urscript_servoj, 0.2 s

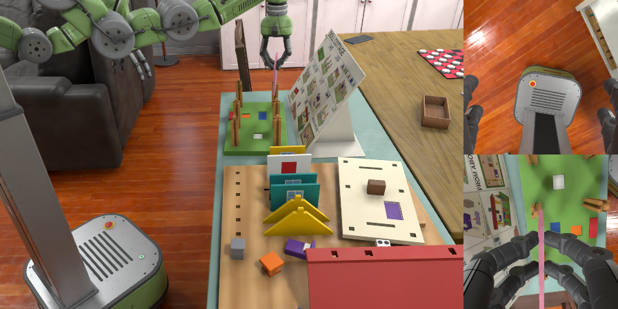R joints 22 35 47 29 122 145 -27, 604 -410 233, -2 -1 -100, -61 79 0, 0, tips 18 -7 147, 18 9 147, -18 8 147, -18 -8 146. L joints -13 -38 78 73 121 147 -126, 401 124 127, 0 0 -100, 17 -98 0, 126, tips 18 74 147, 18 -74 147, -18 -74 147, -18 74 147. Torso joints 700. Base. Camera -277 -1128 679, 56 60 -57, 71 -71 -4
servoj([0.3813, 0.6084, 0.8257, 0.4999, 2.1227, 2.5300, -0.4771]) # right
rq_move(255) # right
set_thumb([0.018, -0.007, 0.147]) # right
set_index([0.018, 0.009, 0.147]) # right
set_middle([-0.018, 0.008, 0.147]) # right
set_ring([-0.018, -0.008, 0.146]) # right
servoj([-0.2233, -0.6715, 1.3599, 1.2696, 2.1126, 2.5592, -2.2039]) # left
rq_move(0) # left
set_thumb([0.018, 0.074, 0.147]) # left
set_index([0.018, -0.074, 0.147]) # left
set_middle([-0.018, -0.074, 0.147]) # left
set_ring([-0.018, 0.074, 0.147]) # left
set_torso([0.700])
set_base([0.000, 0.000, 0.0000])

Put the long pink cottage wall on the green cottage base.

servoj([0.3687, 0.6471, 0.7532, 0.5199, 2.1808, 2.4684, -0.4743]) # right
set_thumb([0.018, 0.012, 0.137]) # right
set_index([0.018, -0.017, 0.133]) # right
set_middle([-0.018, -0.016, 0.133]) # right
set_ring([-0.018, 0.015, 0.133]) # right
servoj([-0.2235, -0.6738, 1.3613, 1.2711, 2.1123, 2.5603, -2.2042]) # left
set_base([0.000, 0.000, -0.0002])
